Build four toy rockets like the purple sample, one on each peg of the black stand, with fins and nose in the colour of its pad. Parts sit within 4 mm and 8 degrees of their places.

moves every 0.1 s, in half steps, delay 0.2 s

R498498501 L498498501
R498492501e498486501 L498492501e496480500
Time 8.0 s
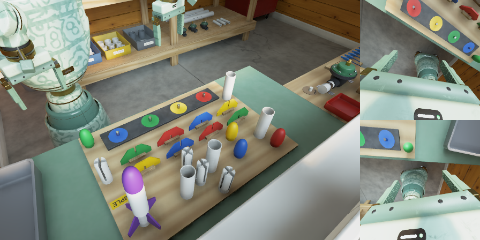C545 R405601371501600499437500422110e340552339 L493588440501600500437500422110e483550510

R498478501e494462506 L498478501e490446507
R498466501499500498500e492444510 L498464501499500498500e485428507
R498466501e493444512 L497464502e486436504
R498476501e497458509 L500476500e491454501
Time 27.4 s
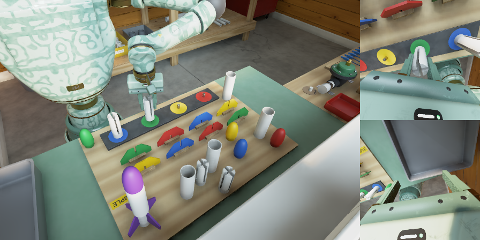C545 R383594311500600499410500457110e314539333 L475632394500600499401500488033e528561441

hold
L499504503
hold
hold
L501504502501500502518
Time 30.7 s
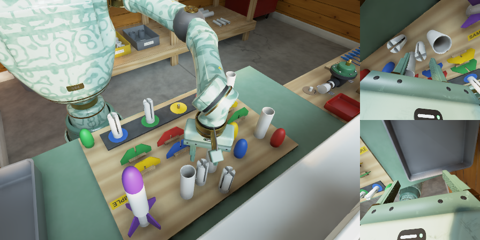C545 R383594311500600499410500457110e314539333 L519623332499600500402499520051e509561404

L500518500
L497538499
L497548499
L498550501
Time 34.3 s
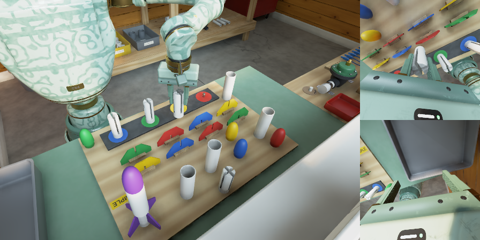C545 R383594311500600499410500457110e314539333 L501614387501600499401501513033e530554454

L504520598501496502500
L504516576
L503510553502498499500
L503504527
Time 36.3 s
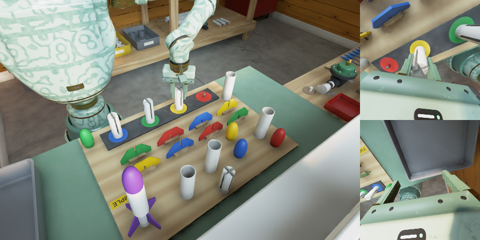C545 R383594311500600499410500457110e314539333 L502634412500600499400500510033e527558477

L501502502501500502518
hold
hold
L498500501
L498486501
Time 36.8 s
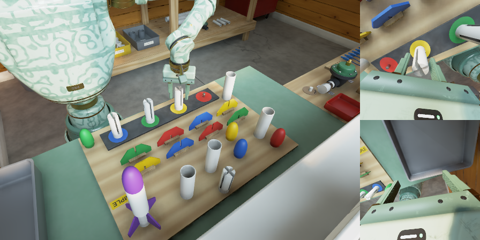C545 R383594311500600499410500457110e314539333 L502635412499600500400499510051e527558477

L498464501
L499444498
L501428497
L504430488499498498500
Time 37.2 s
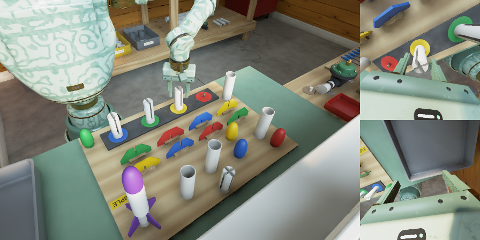C545 R383594311500600499410500457110e314539333 L502629412499600500400500510051e527556478

L511450474497494499500
L520474449496488500500
L531490423493482500500e515496442
L542498399490478499500
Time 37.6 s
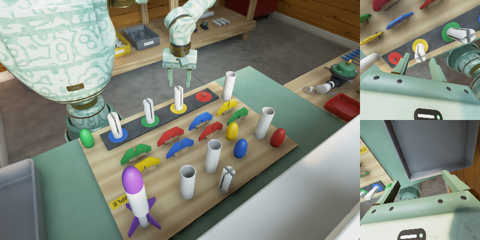C545 R383594311500600499410500457110e314539333 L503617408500600498400500506051e528555475

L549500385487474499500
L550502379487472499500
L552500378486472497500
L553500375487472494500
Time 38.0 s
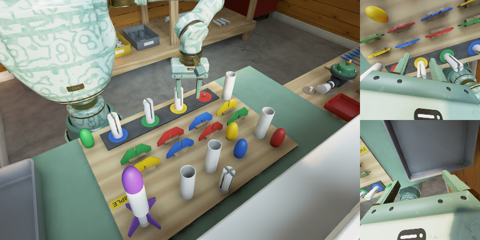C545 R383594311500600499410500457110e314539333 L512616385501600491401500488051e530555457

L553502375487472494500
L553500375487470494500
L554500377486470493500
L551508384486474493500
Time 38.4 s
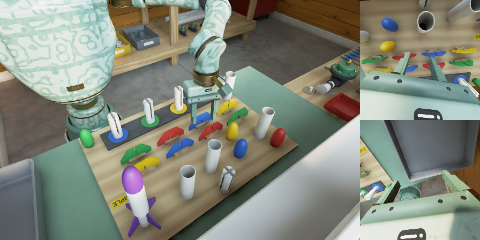C545 R383594311500600499410500457110e314539333 L523616357505598483405500468051e527557436

L547518393488476493500e457512404
L540524412490480492500
L530520435493484493500
L518516462494490494500
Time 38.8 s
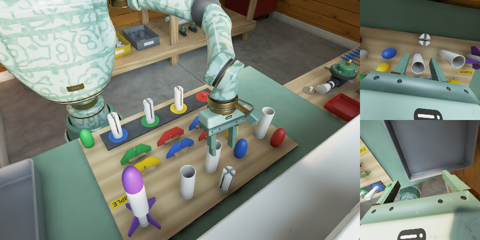C545 R383594311500600499410500457110e314539333 L533619332512597478414499450051e518560415

hold
hold
hold
L500500500500500500500
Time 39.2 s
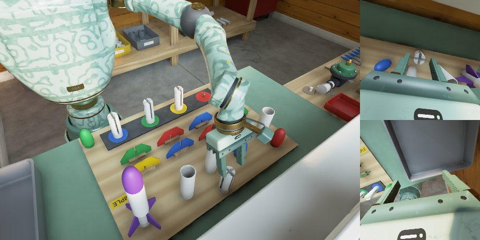C545 R383594311500600499410500457110e314539333 L536622325516596476417500445051e514561410

hold
hold
L498518501
L497538499
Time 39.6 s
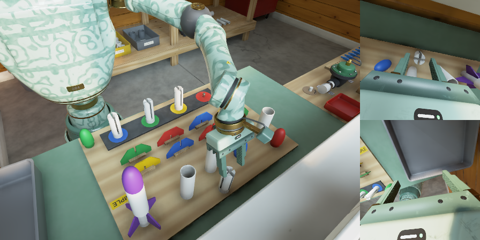C545 R383594311500600499410500457110e314539333 L536622325516596476417500445051e514561410

L500550500
L501552502
L499542503
L498530501
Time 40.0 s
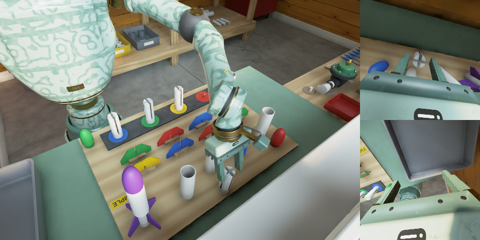C545 R383594311500600499410500457110e314539333 L536631325516596476417500445051e512567408

L500516500
hold
hold
hold
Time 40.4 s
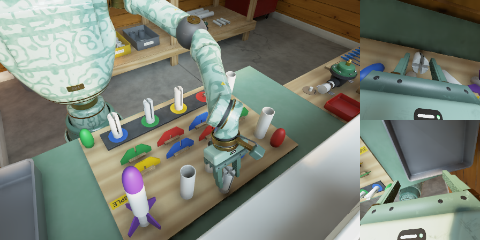C545 R383594311500600499410500457110e314539333 L536636325516596476417500445051e511569408

L499498503500500500460
L498498501500500500460
L500498500500500500460
L500498500500500500490
L498492501500500500490
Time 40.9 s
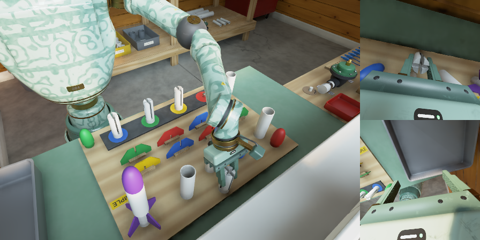C545 R383594311500600499410500457110e314539333 L536636325516596476417500445033e511569408

L498482501500500500490
L501474502
L501470502
L498476501
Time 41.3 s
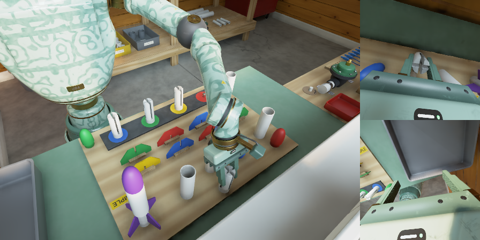C545 R383594311500600499410500457110e314539333 L536633325516596476417500445033e512567408

L498488501
hold
L500498500
hold
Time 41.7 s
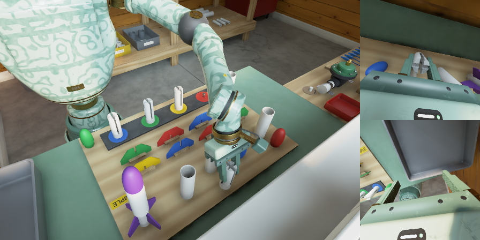C545 R383594311500600499410500457110e314539333 L536630325516596476417500445033e512566409

L499488503
L500470504500502500500
L506456517500508500500
L514450536500516500500e534470545
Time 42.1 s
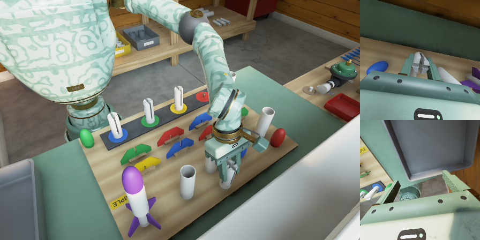C545 R383594311500600499410500457110e314539333 L536627325516596476416500445033e513565409

L524446559500524500500
L530444579501532502500
L529442593499538503500
L524442596499542503500
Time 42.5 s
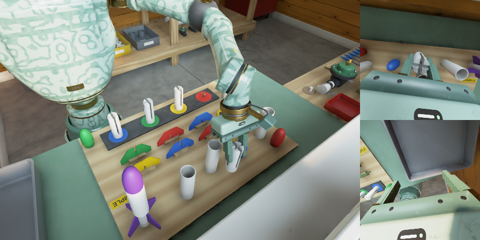C545 R383594311500600499410500457110e314539333 L541616337512595473408501461033e522559424

L521454598501544502500
L516476602503544501500
L509494609501546502500
L501500616501550502500
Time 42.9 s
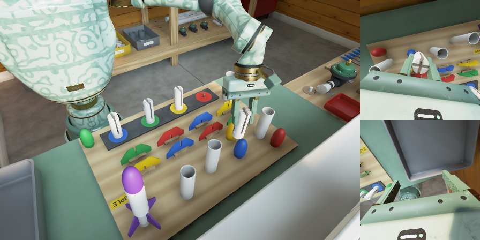C545 R383594311500600499410500457110e314539333 L546606359503595470400500492033e529556446

L492506624501554502500
L485512624501554502500
L476518621501554502500
L467522619501554502500
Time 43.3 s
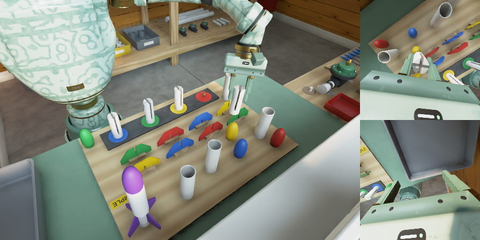C545 R383594311500600499410500457110e314539333 L546608384491595471405501530033e529556470

L460524619501552502500
L454526616501550502500
L448528608501548502500e464482576
L449528595501542502500e463490567
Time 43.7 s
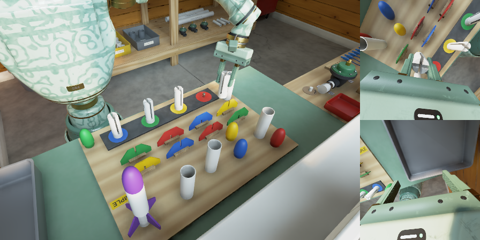C545 R383594311500600499410500457110e314539333 L538613410481596477424501564033e523552490

L455522577501534502500
L465516556501526502500
L478512536501516502500
L491506515
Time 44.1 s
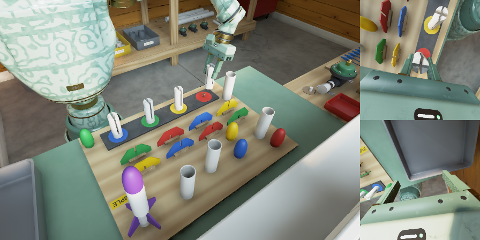C545 R383594312500600499410500457110e314539333 L529618427476596483443500582033e516549502

L498500504
hold
hold
L499522503
L498542504
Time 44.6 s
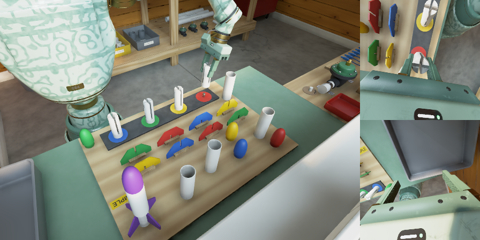C545 R383594311500600499410500457110e314539333 L528619429475596484445500584033e515549503

L499542503
L499534503499500498500
L499524503
L498516501
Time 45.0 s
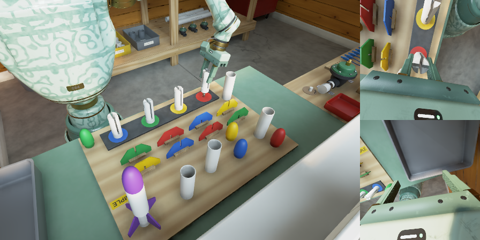C545 R383594311500600499410500457110e314539333 L528628429475595484445500584033e516550502

L498514501
L500516500
L501520502
L501518502
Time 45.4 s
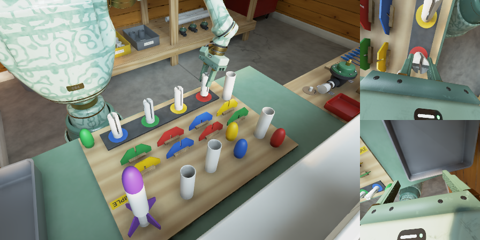C545 R383594311500600499410500457110e314539333 L527631429475595483445500584033e517550501

L499510503
hold
hold
hold
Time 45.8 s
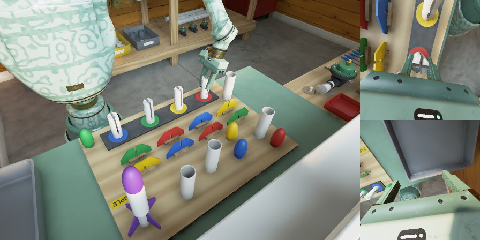C545 R383594311500600499410500457110e314539333 L527634429476595483445501584033e517550500

L501502502500500500518
hold
hold
hold
L497486499
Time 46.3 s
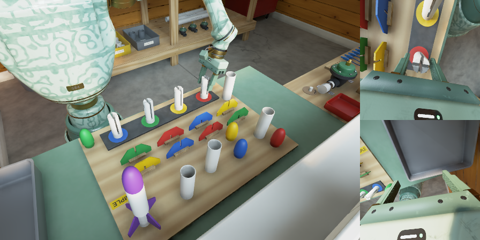C545 R383594311500600499410500457110e314539333 L528634429475595483445501584051e517550500

L497466499
L500446500
L500428500e486496519
L499432491
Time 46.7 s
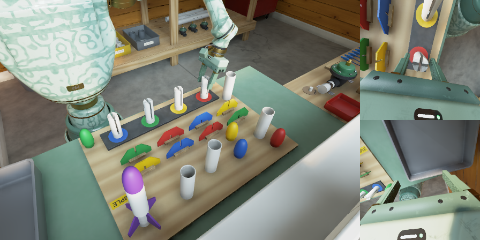C545 R383594311500600499410500457110e314539333 L527629429476595483445501584051e516549502

L499454479502500499500
L498482461505500497500
L499506439507500493500
L498522416507500488500
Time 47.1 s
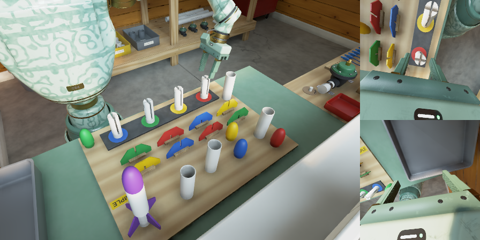C545 R383594312500600499410500457110e314539333 L527617426477596484445501584051e517549500

L496534398510500486500
L495538386511498483500
L495540379511498483500
L496538383509500485500
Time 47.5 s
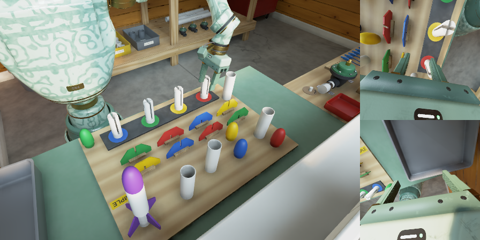C545 R383594311500600499410500457110e314539333 L526623407485598491445499583051e527556479

L497534392509500485500e510526376
L497528411507500486500e501516395
L498520435505500490500
L498512461
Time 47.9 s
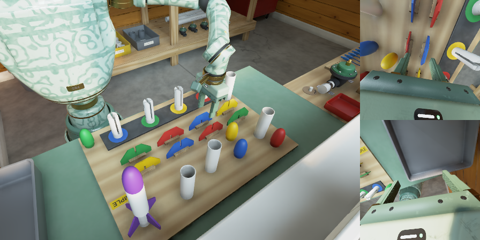C545 R383594311500600499410500457110e314539333 L525631382496600498444499583051e529562452

hold
L501500497499500498500
hold
hold
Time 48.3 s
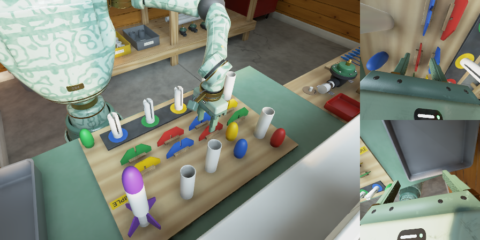C545 R383594311500600499410500457110e314539333 L525633375499600500444499583051e528564446

L501526502499500498470
L500550500
L498554501
L498542501
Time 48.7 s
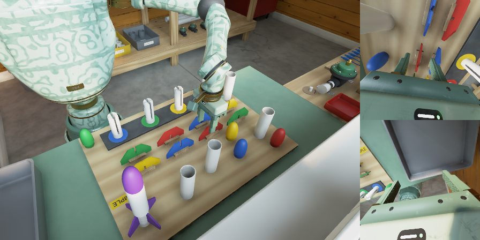C545 R383594311500600499410500457110e314539333 L525637375500600500444500583028e528566445

L498524501
hold
hold
hold
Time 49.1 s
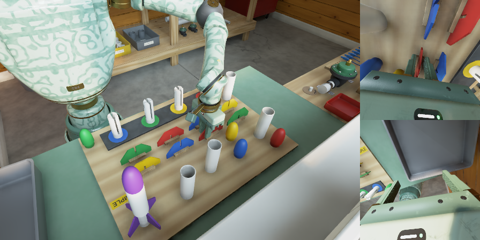C545 R383594311500600499410500457110e314539333 L525645375500600500444500583021e527569444

L500498500500500500479
hold
hold
hold
L498494501
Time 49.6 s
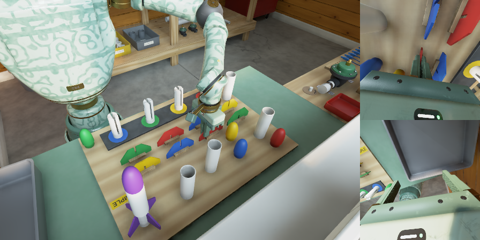C545 R383594311500600499410500457110e314539333 L525645374500600500444500583003e527569444

L498482501
L500474500
L501470502
L500476500
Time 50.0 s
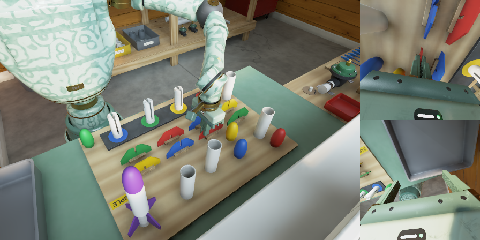C545 R383594311500600499410500457110e314539333 L525641374500600500444501583003e528567445

L500488500
hold
hold
L498478501
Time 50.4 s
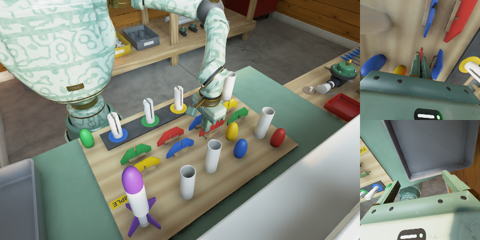C545 R383594311500600499410500457110e314539333 L525638375500600500444500583003e528566445

L498456501
L499440506
L498436516
L498444537
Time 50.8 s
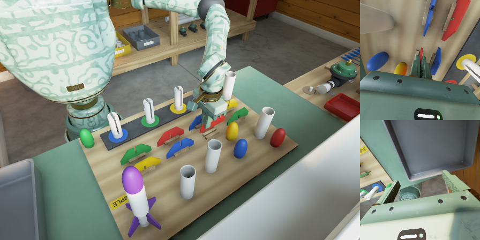C545 R383594311500600499410500457110e314539333 L525630375500600499444501583003e529563447

L496458560501500502500
L493462588
L491460608
L491458618
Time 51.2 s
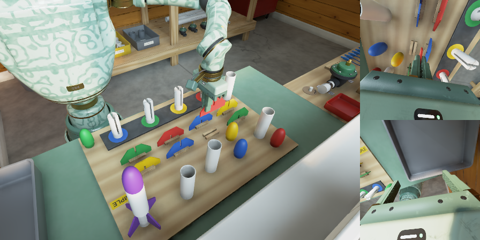C545 R383594311500600499410500457110e314539333 L524620388500600499444501583003e530558460

L491460618
L491464611
L492472601
L495484580e464492573
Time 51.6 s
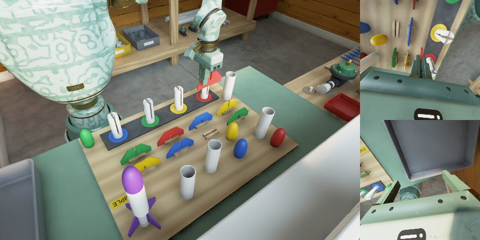C545 R383594311500600499410500457110e314539333 L523611413501600499444501583003e524553486

L495494555e472500552
L497500528
L499500510
hold
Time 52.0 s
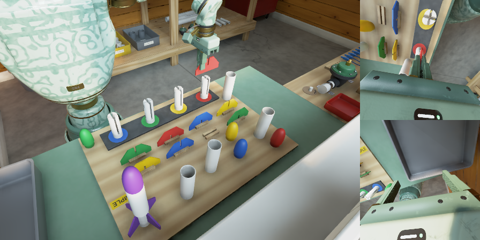C545 R383594311500600499410500457110e314539333 L522609425500600500444500583003e518552498

hold
L501520502
L502540503
L500538504
L499528503
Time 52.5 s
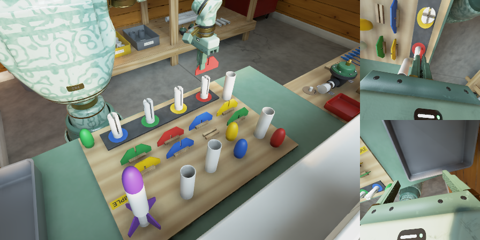C545 R383594311500600499410500457110e314539333 L522612426500600500444500583003e518552498

L501518502
L500516500
L498526501
L498538501
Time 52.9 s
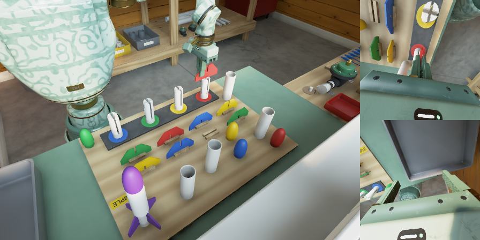C545 R383594311500600499410500457110e314539333 L522618426500600500444500583003e519552497

L501546502
L501550502
L498550501
L498546501
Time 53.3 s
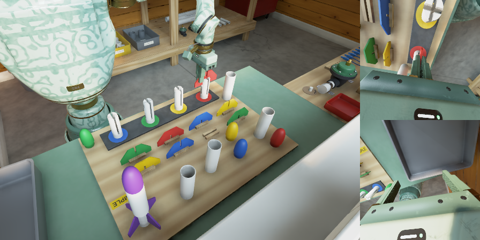C545 R383594311500600499410500457110e314539333 L522627426500600500444500583003e520553495

L500536500
L501524502
L498512501
hold
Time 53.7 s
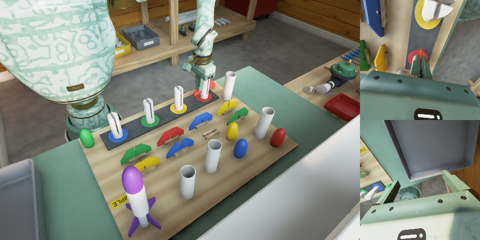C545 R383594311500600499410500457110e314539333 L522637426500600500444500583003e521554493

hold
L499504503501500502500
hold
hold
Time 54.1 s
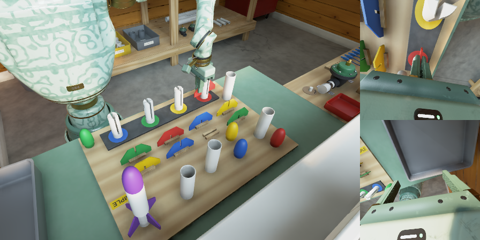C545 R383594311500600499410500457110e314539333 L522637426501600500444500583003e521554493

L498504501501500502518
hold
hold
L501500502
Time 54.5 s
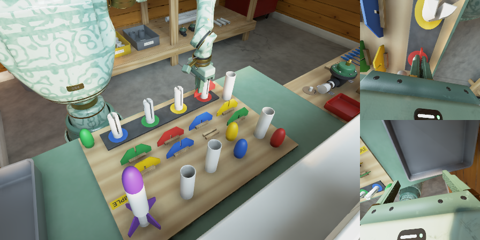C545 R383594311500600499410500457110e314539333 L522638426500600501444499583021e521554492

L500496500
L500478500
L500458500
L498436501
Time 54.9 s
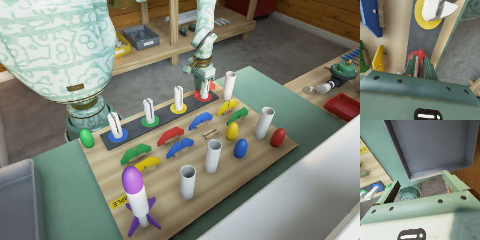C545 R383594311500600499410500457110e314539333 L522636426500600501444499583021e521553493

L500424500e489498524
L502430496
L509448492
L521476481500500500500
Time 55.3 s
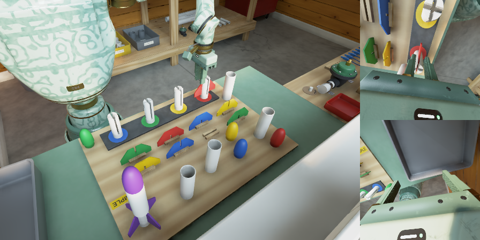C545 R383594311500600499410500457110e314539333 L522621426500600500444500583021e519553497

L534500468
L550524456
L562542445
L564552444
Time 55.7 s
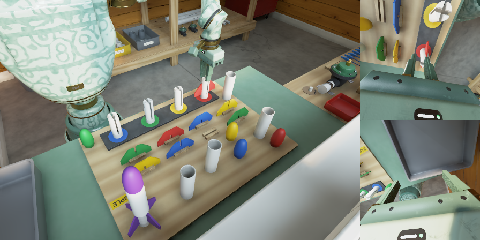C545 R383594311500600499410500457110e314539333 L530620419500600501444500583021e523553490

L560552449
L546542461
L533530474
L517516486
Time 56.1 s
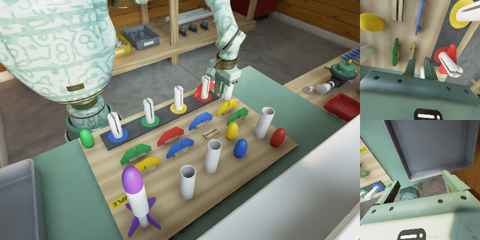C545 R383594311500600499410500457110e314539333 L542631408499600501444499583021e528557476

hold
hold
hold
L501526502
